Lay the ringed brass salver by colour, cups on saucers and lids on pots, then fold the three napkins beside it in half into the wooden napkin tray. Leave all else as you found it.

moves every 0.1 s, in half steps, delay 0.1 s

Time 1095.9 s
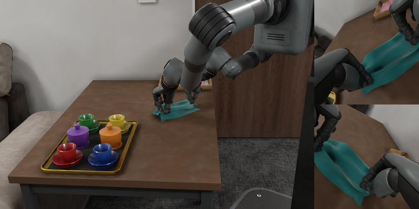C523 R529642587497600497429500570000t513550621i524548624m506561622r486543555e610603636 L501642563505600502553499415000t512451622i523453624m506436622r486457556e528544469

Rt503497501r500499504
R500498500r500498505 L499498502
R499496502t503498500 L499494504
R497490503r500499502 L499490504
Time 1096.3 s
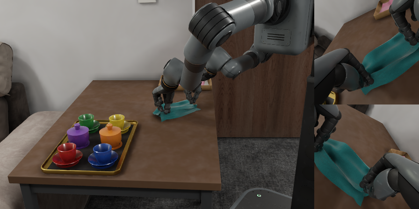C523 R529642587497600497429500570000t512547621i524549625m506566624r487542558e610603636 L501642563505600502553499415000t512451622i523453623m506436622r486457556e528544469

R496488505499500502500t502498500r500500502 L498488506503500499500
R496486505i500502501 L495486507
R495484507497502503500t502492502i500505502m500499501r500499507 L496484505503498499500
R493482506t502495502m500496501 L497482507
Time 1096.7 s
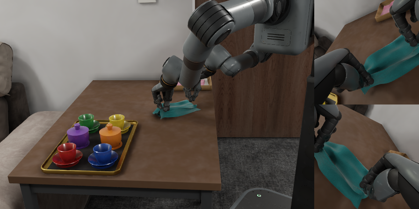C523 R528639587496600496429500570000t512546620i524549624m506566624r487541561e610603636 L500639565505600503553500415000t512451622i523453623m506436622r486457556e528542469

R495482507499500502500t502495501 L497482507501500498500
R495482507499500504500i500501500m500494499 L495482507501500496500
R495484509t501500501i500499500m500494500e496494509 L495482507
R493484506499500502500t501499501m500494500 L495484507503500499500
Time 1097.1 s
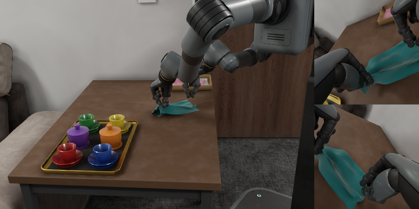C523 R526635589494600495429499571001t514540622i524554626m506562625r487540567e610603637 L499635566507600504554500416000t512451622i523453623m506436622r486457556e527539470

R494486504499500502500t501495501m500495500 L495486507503500499500
R497490503t501495500i500499499m500494499 L496490505
R499492504t501499500i500498499m500499499 L499492504
R499496502499500502500t502509498i500495498m500497498r500500498
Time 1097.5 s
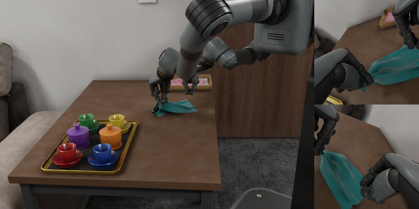C523 R525633590492600494430499571001t515537623i524552625m506555625r487540567e609602639 L498632567508600506554500416000t512451622i523454623m506436622r486457556e527537470

R500498500t503519494i499491496m500494496r500500497
Rt504523491i499489495m500491495
Rt502512495i499493497m500496498r500500497
Rt502506497i500495498m500499500
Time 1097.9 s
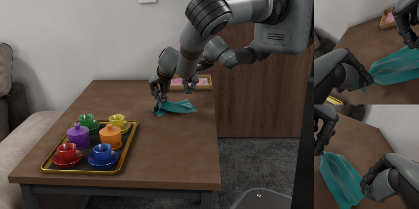C523 R525632590492599494430499571000t516543622i524551624m506551622r487540564e609602639 L498632568508600506554500416000t512451622i523454623m506436622r486457556e526537470

R500500500500502500500t501499499i500502500m500505501r500500499 L499500502501502498500
R501502498501506498500t500486501i501513501m500515502r500500502 L499502502501504498500
R500504496501508498500t500478502i502523501m500519502r500500504 L497504503501506496500
R500506496501510498500t500479502i502520501m500518502 L494506504504508495500
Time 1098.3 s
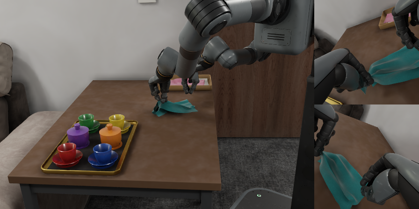C523 R525632590492600494432499573006t516536622i524557625m506560623r487540564e609602638 L498632568509599506552500415000t512451622i523454623m506436622r486457556e526537471

R500510496501512496500i501513500 L493506506504510495500
R500510494501514496500m500505500 L493506506502512494500
R500514494501514496500 L493506508502512494500
R500516496501514496500t501500500i500500499 L493506508504512495500
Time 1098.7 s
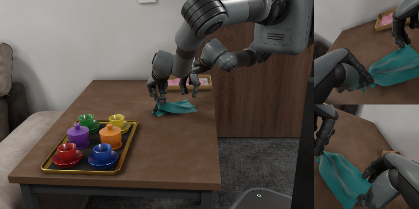C523 R525634588494600496439500579038t516519623i526574625m506574625r487540566e607603633 L497634569514599507545500411000t512451622i523454623m506436622r486457556e524537472

R500516494501516496500 L493506508504512495500
R500518494501516498500 L491506507502512494500
R500520494501514498500 L492506505502512494500
R500520496503514497500 L493504506504512495500
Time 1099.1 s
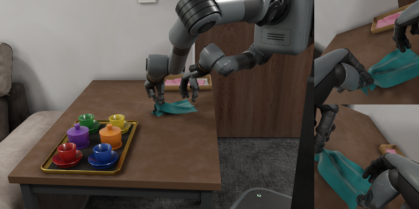C523 R525638587496600497448500586038t517520623i526574624m506574624r487540566e606603628 L495635571519598508537501407000t512451622i523454623m506436622r486457556e521536476

R500516496503512497500e486494491 L493504506504510495500
R500512496501508498500e487492501 L496504505501506496500
R501506498 L499502502
L502500501500502500500
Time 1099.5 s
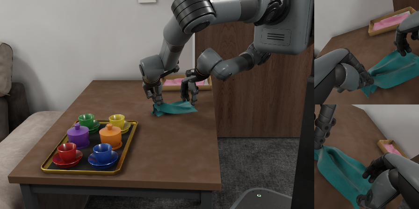C523 R525641586497600499455500589038t517520623i526574624m506574624r487540566e604603625 L494636572523597509531502405000t512451622i523454623m506436622r486457556e518536479

R502500501
hold
hold
R496506500500504500500
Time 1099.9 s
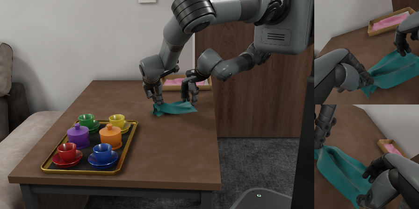C523 R525642587497600499455500589038t517520623i526574624m506574624r487540566e604603625 L494636572522597509530502405000t512451622i523454623m506436622r486457556e518536479

R492514499500506500500e487492499
R492518499500504500500e485490507
R494520500500502500500e489492507
R497518501e492494505
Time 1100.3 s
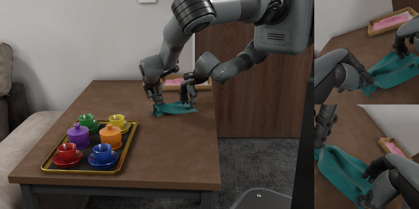C523 R523645586497600499458499591038t517520623i526574624m506574624r487540566e602601625 L494636572522597509530502405000t512451622i523454623m506436622r486457556e518536479

R500514500e493494508
R500508500
hold
hold
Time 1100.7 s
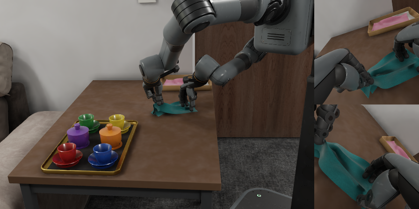C523 R523647586497600499458500591038t517520623i526574624m506574624r487540566e600600627 L494636572523597509530502405000t512451622i523454623m506436622r486457556e518536479

hold
R500502500
R500504500
hold
R500504500
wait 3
R500504500501500498500t500504500i500496500m500496500
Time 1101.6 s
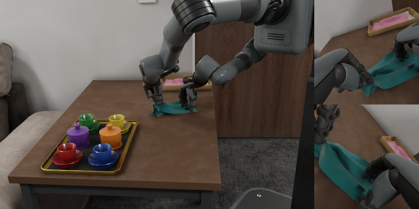C523 R523648587497600499458499591038t517520623i526574624m506574624r487540566e600600627 L494636572522597509530502405000t512451622i523454623m506436622r486457556e518536479

R500504500503500493500
R501504498504500491500t500504500i500496500
R501504498t500504500i500496500m500496500
Rt500504500i500495500m500496501
